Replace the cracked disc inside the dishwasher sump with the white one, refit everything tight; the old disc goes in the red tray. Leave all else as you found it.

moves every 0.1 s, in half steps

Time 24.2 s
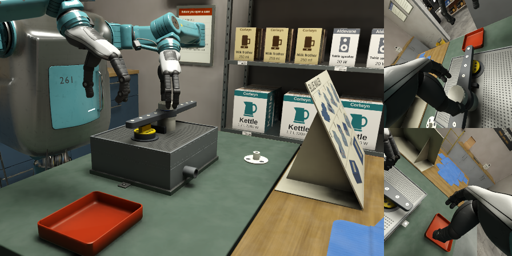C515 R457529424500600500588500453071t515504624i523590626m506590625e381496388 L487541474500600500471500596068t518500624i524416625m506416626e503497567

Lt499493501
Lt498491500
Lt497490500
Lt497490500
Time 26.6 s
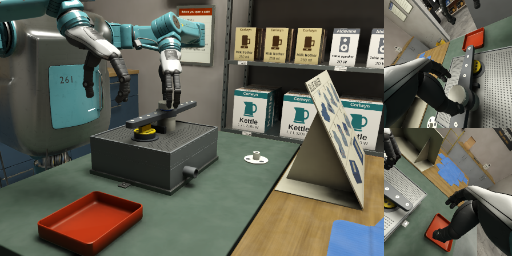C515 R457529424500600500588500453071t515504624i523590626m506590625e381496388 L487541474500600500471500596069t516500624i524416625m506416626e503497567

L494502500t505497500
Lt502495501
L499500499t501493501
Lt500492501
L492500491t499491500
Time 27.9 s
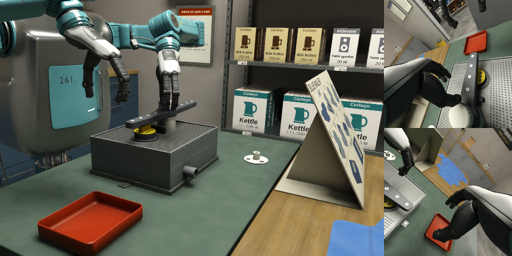C515 R457529424500600500588500453071t515504624i523590626m506590625e381496388 L488541464500600500471500596048t517479624i524416625m506416626e502496558

L534500509t492502500
L523492509t495506500
L508484506t496508500
L497480514t499509500
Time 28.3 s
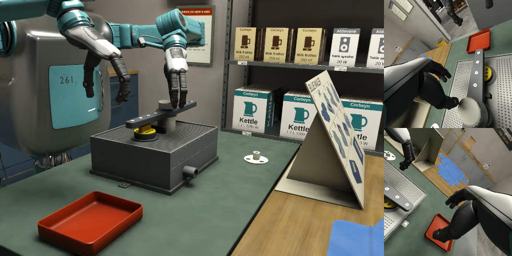C515 R457529424500600500588500453071t515504624i523590626m506590625e381496388 L491539466500600500471500596053t511484624i524416625m506416626e502496560

L486484528t500508500
L479490541t503505500
L476496549t504503500
L479506544t503501500
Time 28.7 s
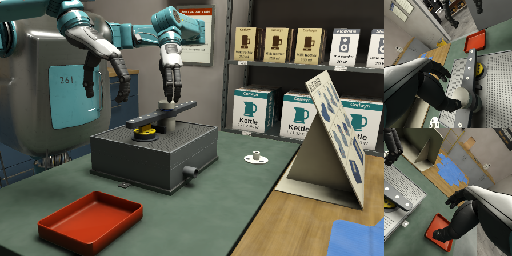C515 R457529424500600500588500453071t515504624i523590626m506590625e381496388 L487537475500600500471501596059t514490624i524416625m506416626e503495567

L484516532
L490524518
L496526507501504501500e500506508
L500518500501532501500e500498511
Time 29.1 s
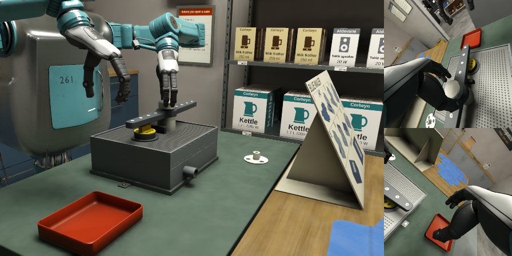C515 R457529424500600500588500453071t515504624i523590626m506590625e381496388 L485542478500600500475500597059t515490624i524416625m506416626e503497571

L501508499500566500500e500500517
L503500500500588500500
L500498500500596500500
L499500499499592501500t500497500i500503500m500503500
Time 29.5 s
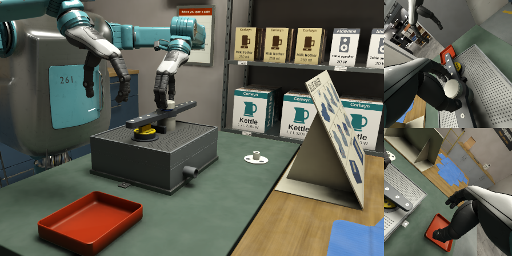C515 R457529424500600500588500453071t515504624i523590626m506590625e381496388 L485542478500600500535500594059t515490624i524416625m506416626e503499571

L499502499499560501500t500494500i500505500m500505500
Li500505500m500505499
Lt500495500i500505500m500505499
Lt500496500i500505500m500505500
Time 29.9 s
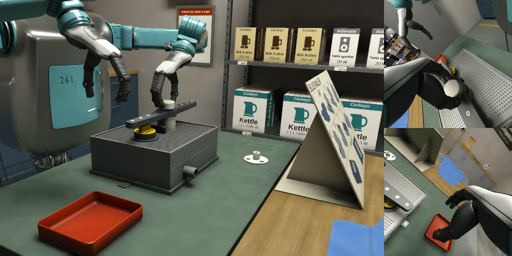C515 R457529424500600500588500453071t515504624i523590626m506590625e381496388 L485542478500600500551500586046t515484624i524422625m506423625e503502568

L500502500t500496500i500505500m500504500
Lt500501500i500505500m500504500
Li500505500m500505500
L500500500500494500500i500499500
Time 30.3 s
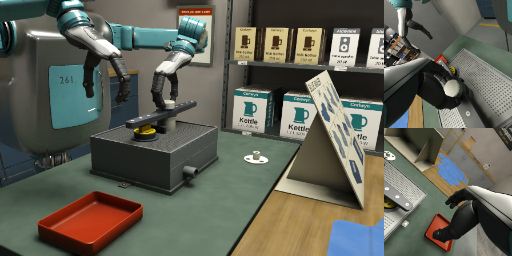C515 R457529424500600500588500453071t515504624i523590626m506590625e381496388 L485542478500600500550500586042t515484624i524427625m506427625e503502568

L501500501501462499500t500496500i500501500m500501500
L501500501501428499500t501489499i500504499m500502499
L499500501499408499500t501484498i499507499m500505498e498478524
L500498500497404500500i499508498m500508497e499490504
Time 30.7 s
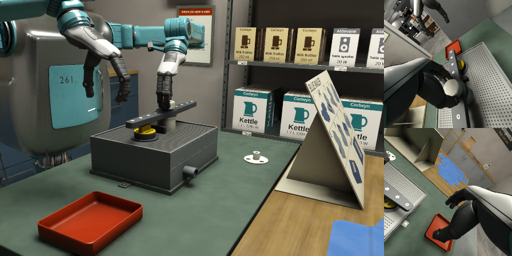C515 R457529424500600500588500453071t515504624i523590626m506590625e381496388 L485543478501600501511499599039t514481624i524427625m506427625e503498572

L500498500499402501500t502485497i499509498m500510497
L500498500500394500500
L500498500500386500500
L500498500499384499500
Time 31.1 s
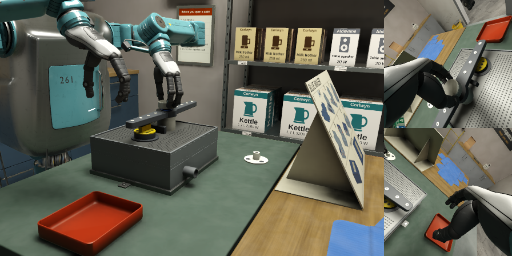C515 R457529424500600500588500453071t515504624i523590626m506590625e381496388 L485543478499600501433499574038t514481624i524428625m506427625e503496564

L499498499499384499500e482480394
L499498499500384500500e472450395
L499496499501398499500e464426409
L500492500501438499500e471440445
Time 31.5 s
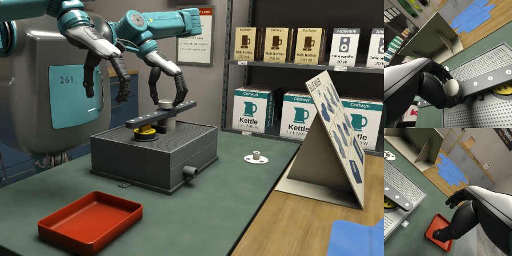C515 R457529424500600500588500453071t515504624i523590626m506590625e381496388 L485542478500600500400500510038t514481624i524428625m506427625e498487545

L500492500t503484498e485466479
hold
hold
hold
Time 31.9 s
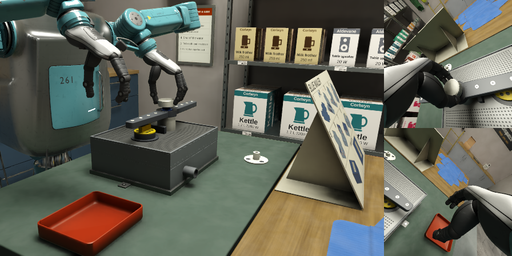C515 R457529424500600500588500453071t515504624i523590626m506590625e381496388 L485541478500600500400500506038t516482625i524428625m506428625e496483542

R504500507 L500488500
R508500517 L506476503500502500500e496470510
R518500533 L531470514500510500500e501460538
R525502548 L559476529500518500500e515474572
